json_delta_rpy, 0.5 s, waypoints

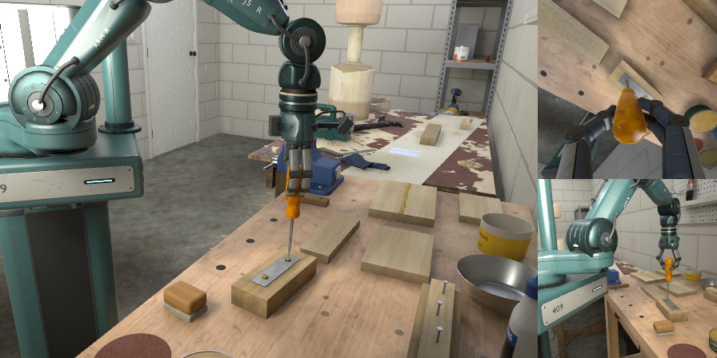R 293 415 179, 0 0 -100, 99 -17 0, 19, tips 0 -17 121, 10 18 122, -10 15 122. Camera 890 146 417, -88 33 -33, 34 94 3

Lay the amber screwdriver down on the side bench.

{"arm": {"position": {"x": -25.3, "y": -17.8, "z": 31.8}, "rotation": {"roll": 2.6, "pitch": -7.7, "yaw": 30.4}, "grip": 0.04, "thumb": {"thumb_x": 0.0, "thumb_y": 23.7, "thumb_z": -11.8}, "index": {"index_x": 0.0, "index_y": -22.2, "index_z": -9.1}, "middle": {"middle_x": 0.0, "middle_y": -15.8, "middle_z": -6.2}}}
